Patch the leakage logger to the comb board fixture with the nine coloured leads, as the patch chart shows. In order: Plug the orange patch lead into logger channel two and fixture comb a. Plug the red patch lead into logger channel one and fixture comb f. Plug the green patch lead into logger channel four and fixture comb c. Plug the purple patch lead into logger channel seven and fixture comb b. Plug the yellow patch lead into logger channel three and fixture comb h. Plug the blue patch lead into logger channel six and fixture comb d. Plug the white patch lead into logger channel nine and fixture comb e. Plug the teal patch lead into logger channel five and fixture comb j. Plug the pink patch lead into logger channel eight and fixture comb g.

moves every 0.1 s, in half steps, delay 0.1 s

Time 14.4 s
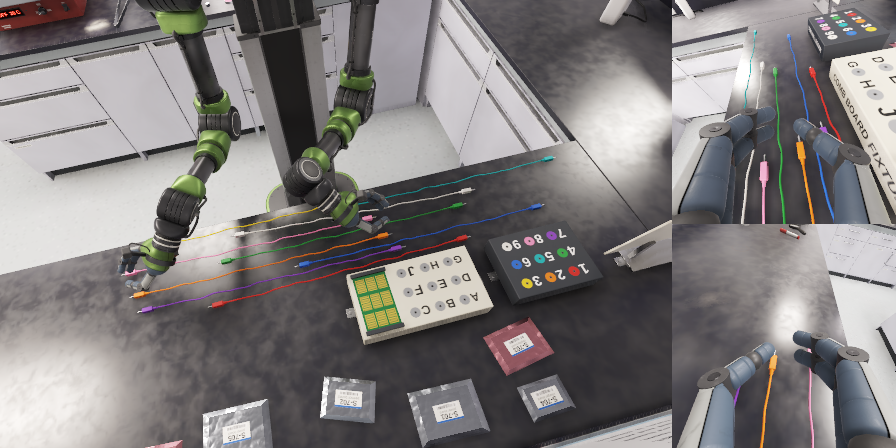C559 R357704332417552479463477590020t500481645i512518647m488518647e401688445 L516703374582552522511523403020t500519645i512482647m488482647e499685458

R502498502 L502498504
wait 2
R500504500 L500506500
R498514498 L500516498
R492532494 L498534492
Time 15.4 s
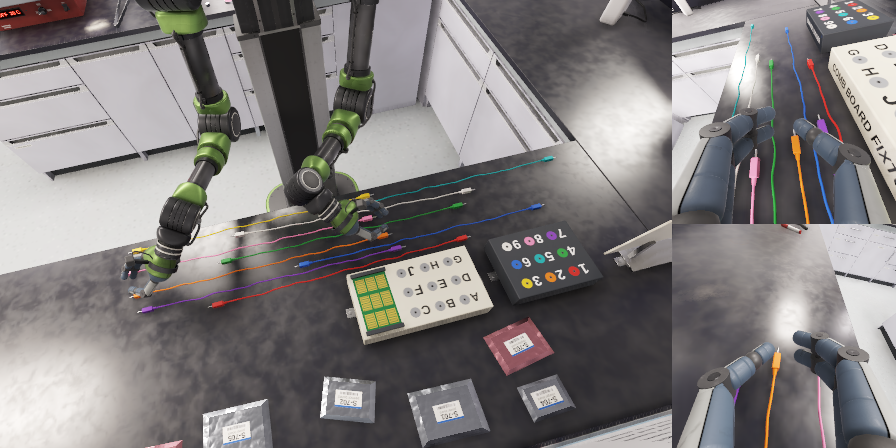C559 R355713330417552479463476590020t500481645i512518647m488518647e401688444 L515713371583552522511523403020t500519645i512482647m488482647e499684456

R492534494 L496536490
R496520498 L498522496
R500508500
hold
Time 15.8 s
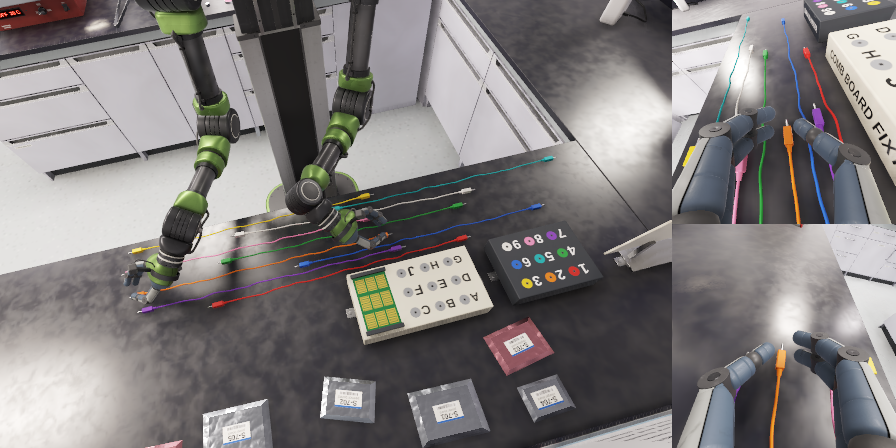C559 R354717329417552480463476590020t500481645i512518647m488518647e401688442 L515717369582552522511523403020t500519645i512482647m488482647e498684455

hold
hold
R502510502 L500512500t500498499i500502499m500502499
R502524502 L500526500t500490496i500508497m500508497
R502538502 L500538498500502500500t500498499i500502499m500502499
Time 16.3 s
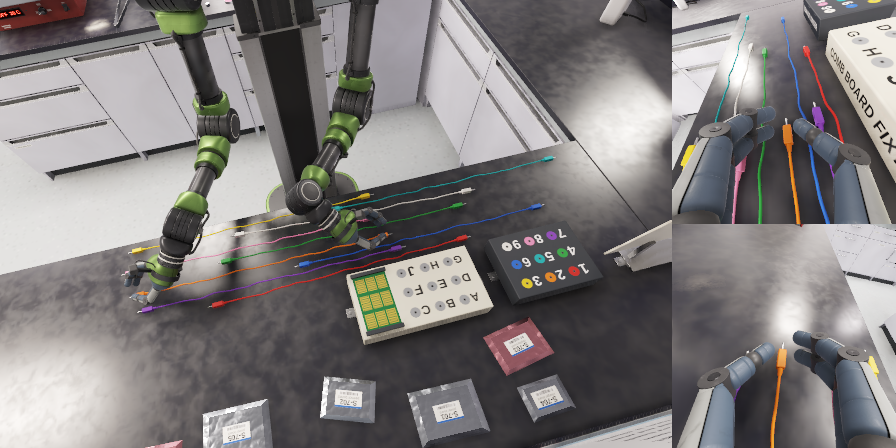C559 R354718329417552480463477590020t500481645i512518647m488518647e401688442 L515719369582552522511523403019t500518645i512483646m488483646e498684455

R502544502498500498500 L500542500t500490497i500508498m500508498
R502536502 L500536500t500503503i500498502m500498502
R502526502 L500526502t500497500i500503500m500503500
R502514502500500500500 L500514502t500505502i500497501m500497501
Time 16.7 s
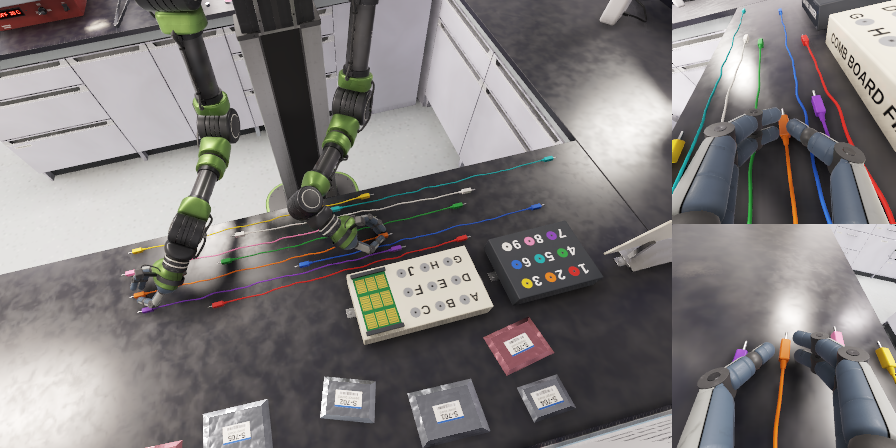C559 R355725329417553480463477590020t500481645i512518647m488518647e401688442 L514725369583552522511523403008t500513644i512488645m488487645e498684454

Lt500503501i500498501m500498501
L502504502
Lm500497501
hold
Lm500497501
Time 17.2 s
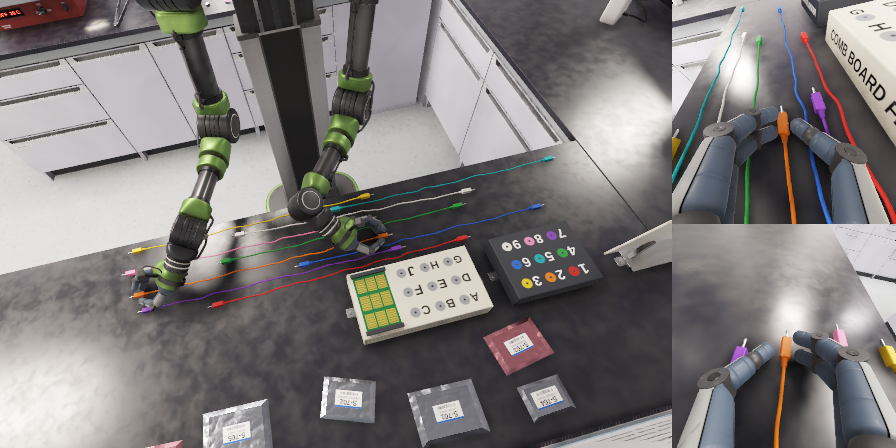C559 R355726329417552480463477590020t500481645i512518647m488518647e401687442 L514726369583552521510523403013t500516645i512485647m488486646e498684454

Lm500497502
hold
Rt500504500i500495500m500495500 Lt500496500i500505500m500502501
R500504502 L502506504m500504501
Rt500504500i500495500 Lt500495500i500505500
R500506502t500504500i500495500m500494500 Lt500495500i500505500m500505500
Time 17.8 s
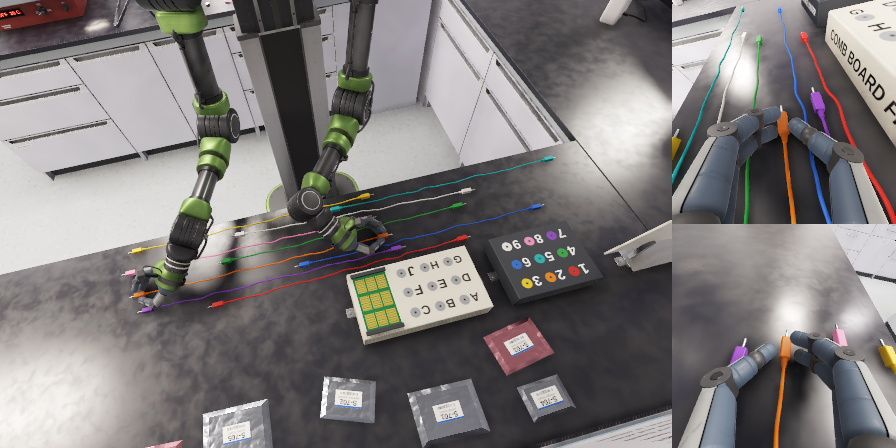C559 R355726329417552480463477590015t500484645i512514647m488518647e401688442 L514726369583552521510523403008t500513645i512489647m488487647e498684454

Rt500504500i500495500 Lt500500501i500505500m500501500
Rt500504500i500495500m500494499 Lt500501500i500505500
Rt500504500i500495500m500493499 Lt500488494i500508496m500511496
Rt500504500i500495500m500492499 Lt500475486i500517491m500520491
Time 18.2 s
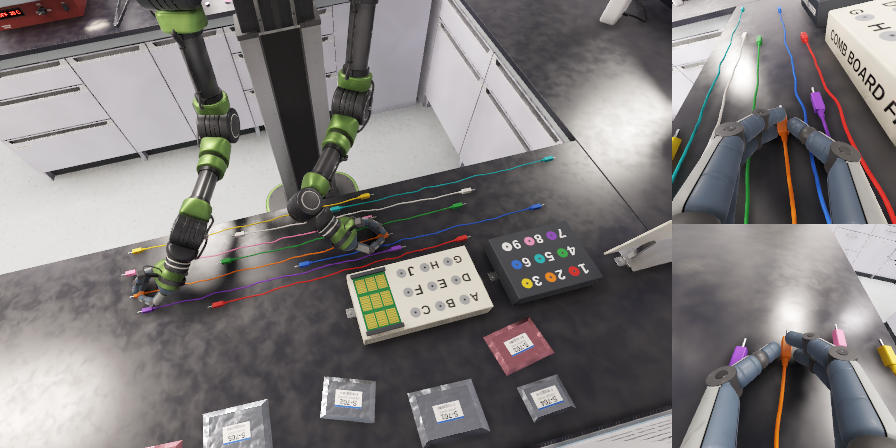C559 R355726329417552480464477590007t500489645i512509647m488517648e401687442 L514726369583552522510523403003t500511645i512495646m488487647e498683453

Rt500504500i500495500 Lt500468478i500522485m500529485
Rt500504500 Lt500473482i500518488m500530484
R498504500t500504500m500491499 L502504504t500475484i500516490m500531484
R498496500t500507496i500494497m500489496 L502498504498500502500m500529485
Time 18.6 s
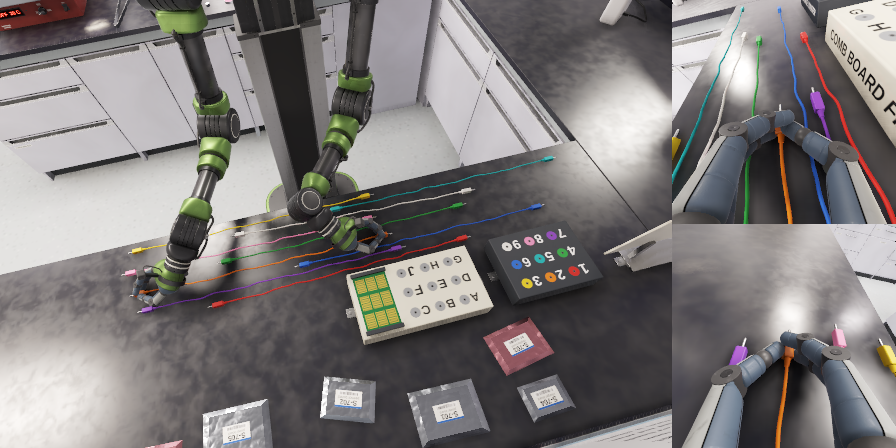C559 R355726329417552480464477590001t500493646i512504647m488516648e401687442 L514726369583552521510523403000t500505642i512502642m488486647e498683453

R500482500498502496500t500519489i500484492m500479491 L502482502496498504500t500476485m500531483
R504452498494508490500t500529479i500476485m500471484 L502452498492492508500
R506418494491514484500t500528480m500471484 L498418494486486511500t500477486i500514492
R510390492487522474500t500522486i500483490m500474487 L496390490479478517500t500482490i500510494m500527486
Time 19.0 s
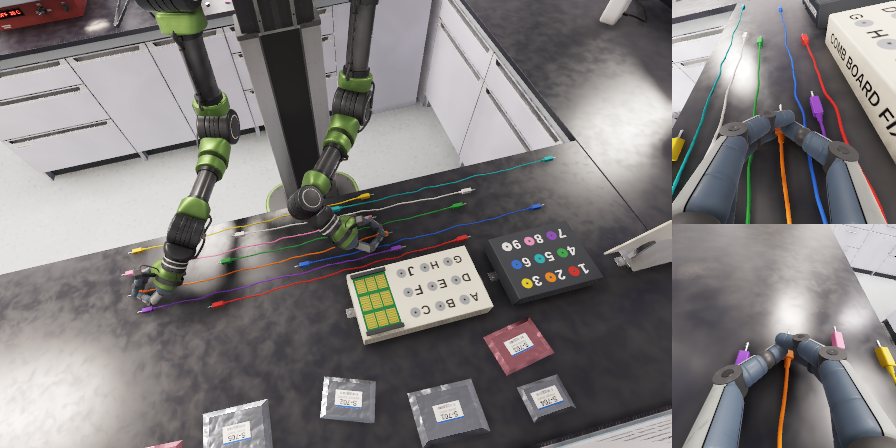C559 R355722328418554481465479591000t500496643i512499644m488515648e401688442 L514722368581555522512521403000t500505642i512502642m488486647e498684454

R514374491487526470500t500515492i500489494m500478490 L497376486473474521500t500487494i500506497m500523490
R514368487485528465500t500509496i500494497m500482492 L497370484471472523500t500493497i500501499m500518492
R514374487487526468500 L497376484473472523500t500492497
R512396488489522472500t500511495 L499398486477478519500
